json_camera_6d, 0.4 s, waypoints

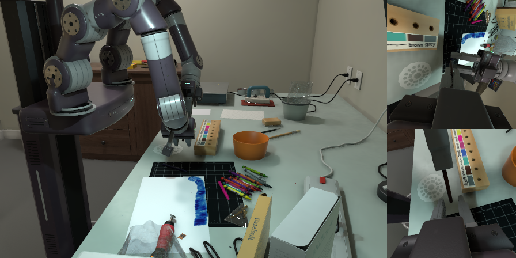R -34 38 994, 9 42 90, 99 4 -12, 30. L -25 -34 1035, -9 90 -42, -10 -43 -90, 7. Base. Camera 442, -1 -94 -34
{"right": {"position": [-0.034, 0.038, 0.994], "rotation": [0.088, -0.905, 0.416, 0.992, 0.040, -0.123], "gripper": 0.030}, "left": {"position": [-0.025, -0.034, 1.035], "rotation": [0.991, 0.039, -0.131, -0.101, -0.430, -0.897], "gripper": 0.007}, "base": [0.000, 0.000, 0.000]}

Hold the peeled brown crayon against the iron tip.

{"right": {"position": [-0.038, 0.045, 0.961], "rotation": [0.196, -0.886, 0.421, 0.976, 0.136, -0.170], "gripper": 0.036}, "left": {"position": [-0.023, -0.052, 1.044], "rotation": [0.990, 0.039, -0.132, -0.102, -0.432, -0.896], "gripper": 0.004}, "base": [0.000, 0.000, 0.000]}
